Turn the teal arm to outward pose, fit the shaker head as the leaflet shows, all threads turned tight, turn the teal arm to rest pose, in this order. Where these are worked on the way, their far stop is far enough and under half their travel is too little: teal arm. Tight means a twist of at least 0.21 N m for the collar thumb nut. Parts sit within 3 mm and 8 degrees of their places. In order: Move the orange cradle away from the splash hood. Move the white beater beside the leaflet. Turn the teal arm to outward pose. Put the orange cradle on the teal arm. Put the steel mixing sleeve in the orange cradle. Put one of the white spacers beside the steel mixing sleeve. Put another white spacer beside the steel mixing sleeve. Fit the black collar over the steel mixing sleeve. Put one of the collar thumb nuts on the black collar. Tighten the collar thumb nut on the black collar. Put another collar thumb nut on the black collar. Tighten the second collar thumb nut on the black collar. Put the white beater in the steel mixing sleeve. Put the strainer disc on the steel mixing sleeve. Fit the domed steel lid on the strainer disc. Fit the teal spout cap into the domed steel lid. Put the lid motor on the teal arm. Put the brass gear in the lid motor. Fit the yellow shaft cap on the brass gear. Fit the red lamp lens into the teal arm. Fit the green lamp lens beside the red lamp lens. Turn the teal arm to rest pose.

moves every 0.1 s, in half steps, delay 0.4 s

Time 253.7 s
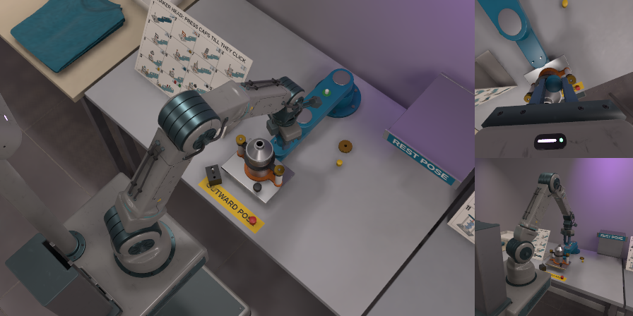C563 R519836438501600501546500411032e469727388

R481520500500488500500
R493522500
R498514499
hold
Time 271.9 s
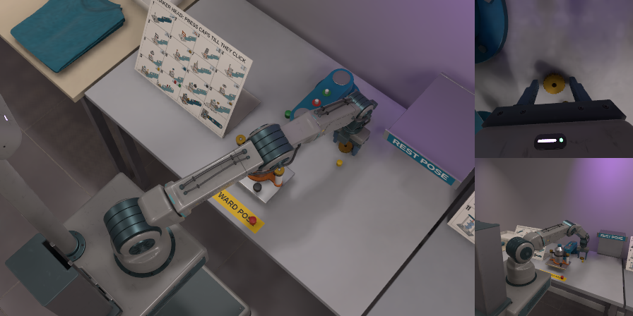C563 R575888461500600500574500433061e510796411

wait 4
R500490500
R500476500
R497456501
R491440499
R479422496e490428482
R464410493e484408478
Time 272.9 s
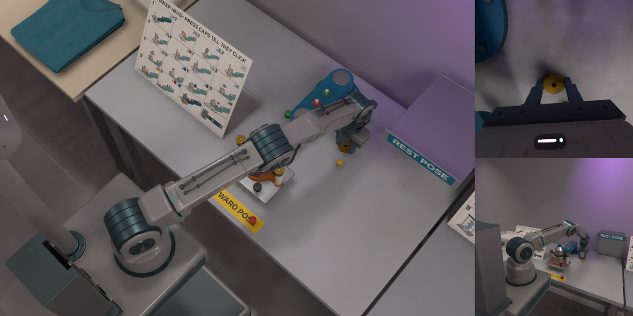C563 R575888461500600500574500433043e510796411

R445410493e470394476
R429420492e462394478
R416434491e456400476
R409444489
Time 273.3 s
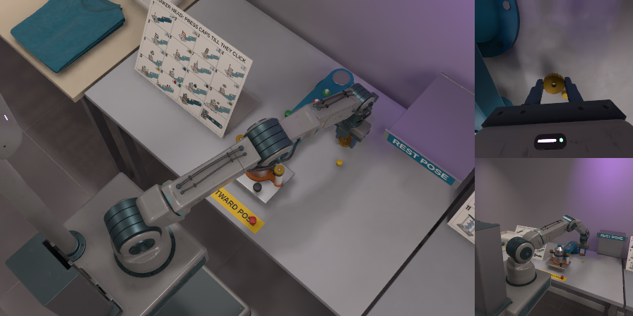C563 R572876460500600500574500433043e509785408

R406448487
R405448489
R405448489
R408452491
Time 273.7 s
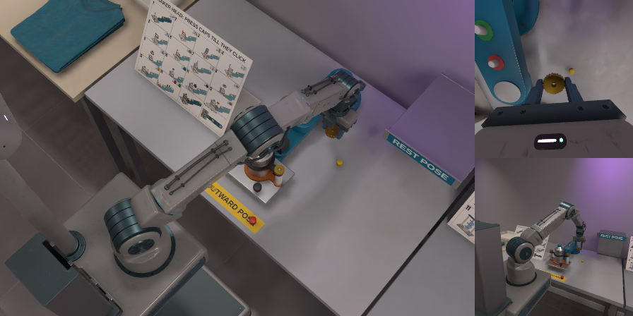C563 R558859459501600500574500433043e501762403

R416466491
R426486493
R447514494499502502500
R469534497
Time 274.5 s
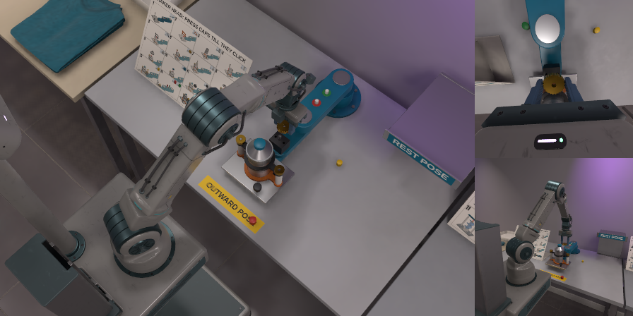C563 R522845453500600500574499433043e479736396

hold
hold
hold
R500502500
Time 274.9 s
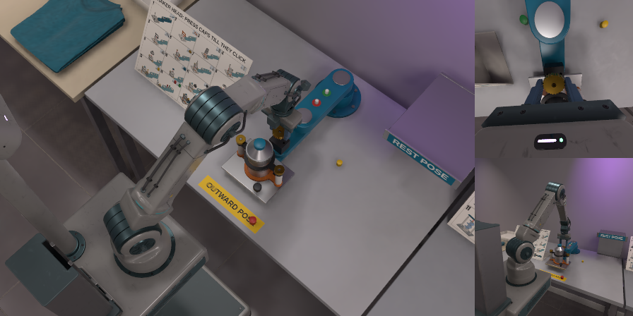C563 R520851453500600499574500433043e480738397

R503506499
R503508499
R503508499
R500506500
R500508500
R500510500
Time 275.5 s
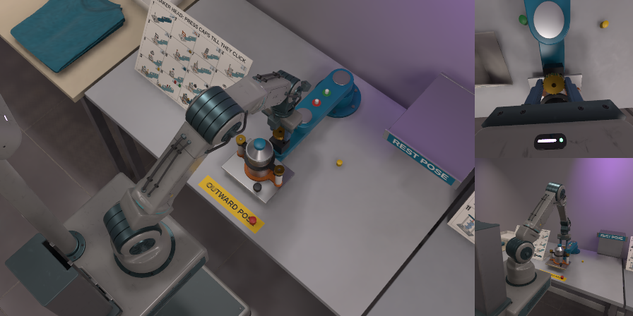C563 R521852453500600499574500433043e481738398

R499510497
R498510499
R500510500
R500510500
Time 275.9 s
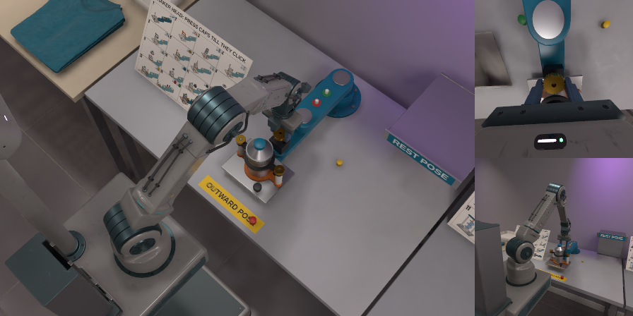C563 R521854453500600500574500433043e482739398

R500508500
R500508500
R500510500
R500510500
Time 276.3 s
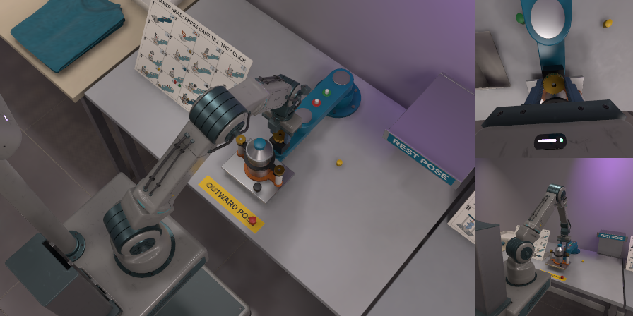C563 R521856453500600499574500433043e483740399

R500510500
R500510500
R498510499
R498506499
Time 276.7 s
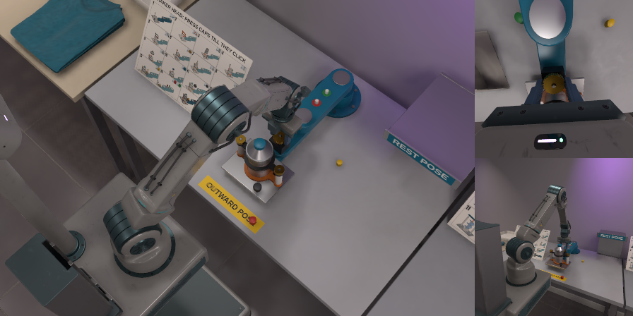C563 R521859453500600499574500433043e483741400

R500502500
hold
hold
R500500500
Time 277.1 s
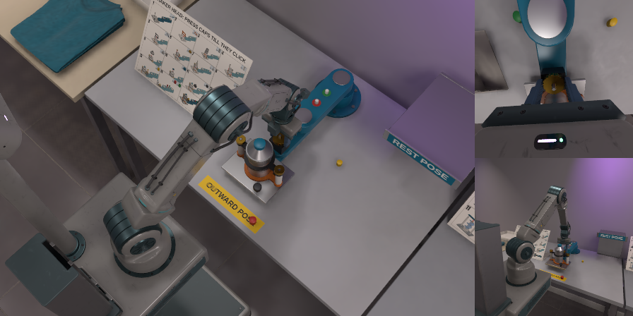C563 R521861453500600500574500433043e484742401

hold
hold
hold
R500500500500500500513
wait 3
R500496500
R500486500
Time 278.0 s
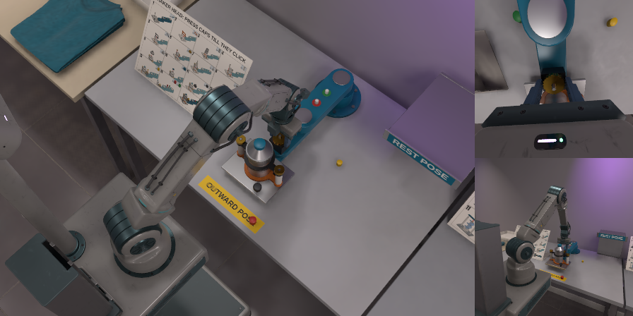C563 R521861453500600500574500433057e484742401

R501474498
R503466499
R508460498
R524458496
R543470492
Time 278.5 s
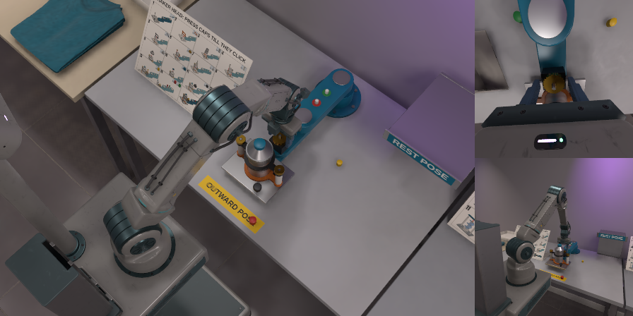C563 R521860453500600499574500433056e484742400

R565498487
R581524485500500500482
R589540484
R592544483
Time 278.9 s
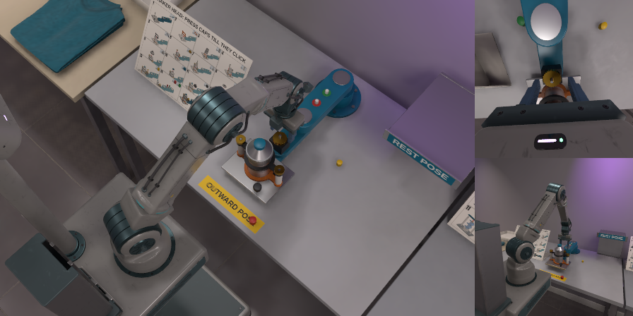C563 R523851453500600500574500433056e482739397

R592546483
R592548483
R589548484
R581550485
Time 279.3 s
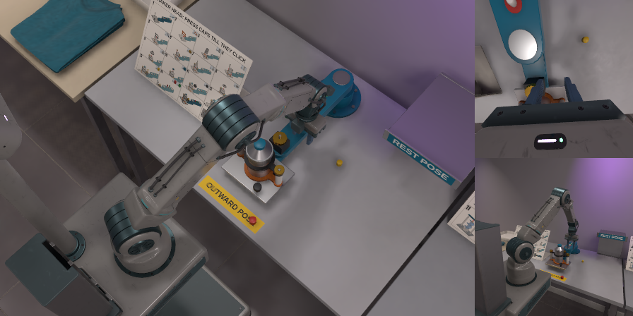C563 R537853450500600499574500433042e490746397

R559554490
R535552494
R516540498
R506524499
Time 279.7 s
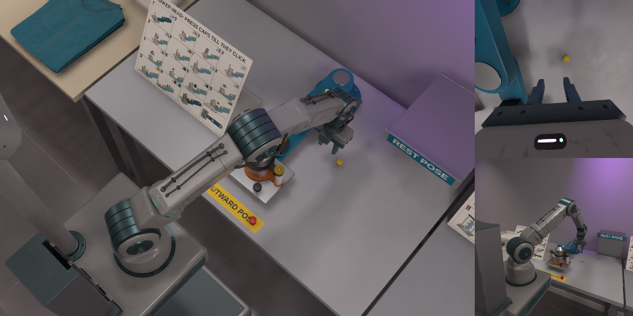C563 R559865447500600499574500433038e502761398

R500510500
hold
hold
hold
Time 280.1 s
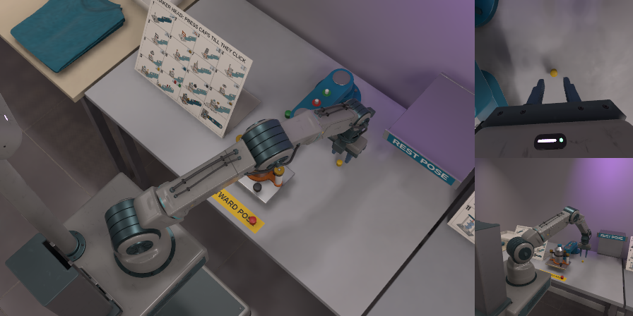C563 R568875445500600500574500433038e508772399

R502514501
R501530503
R499542502
R499544502
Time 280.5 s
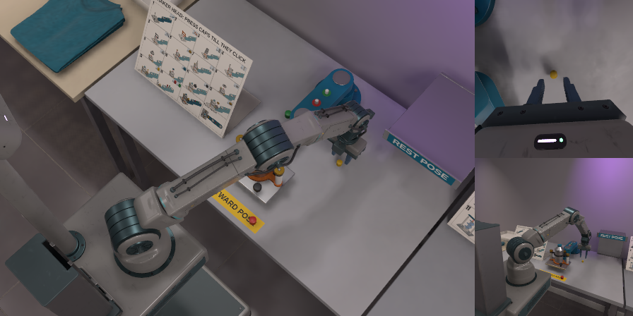C563 R568877445500600500574500433038e508773399

R498536499
R500526500
R500512500
hold
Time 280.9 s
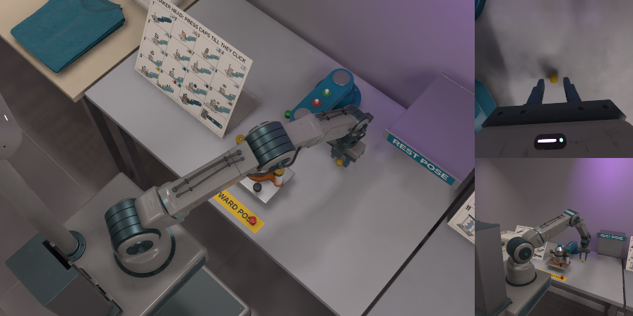C563 R568883446500600500574500433038e509776400

hold
R500500500500500500462
R500500500
hold
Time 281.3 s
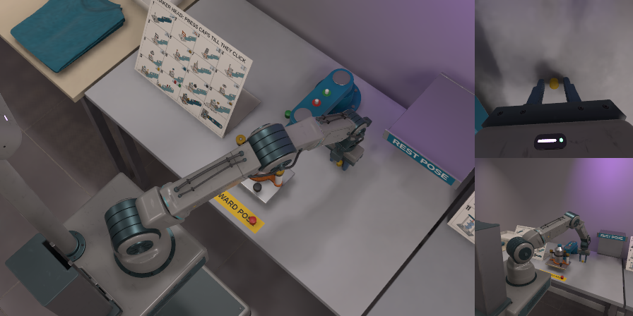C563 R568888446500600500574500433038e511780401

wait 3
R500490500
R499478502
R494460501
R484448502e488458485
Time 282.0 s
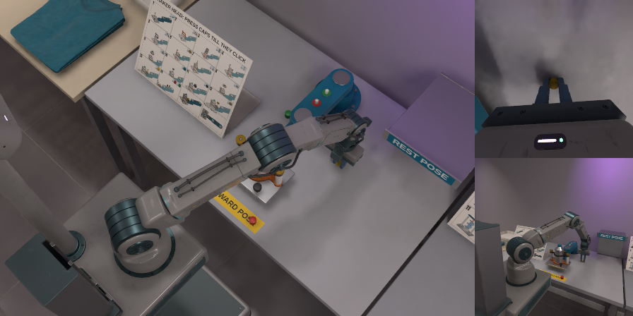C563 R568888446500600500574500433017e511780401

R462436507e476438485
R440432509e462422492
R422432514
R418436513
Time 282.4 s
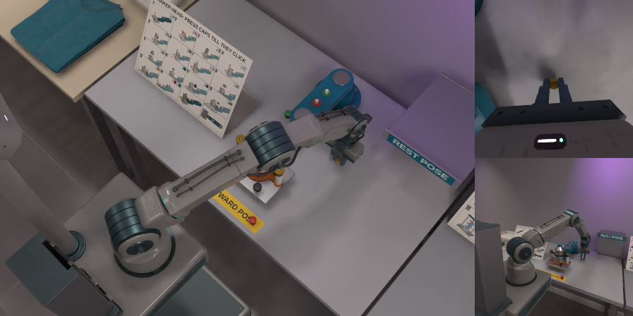C563 R567882446500600500574500433017e510777401

R418440513
R418440513
R416438515
R416438515
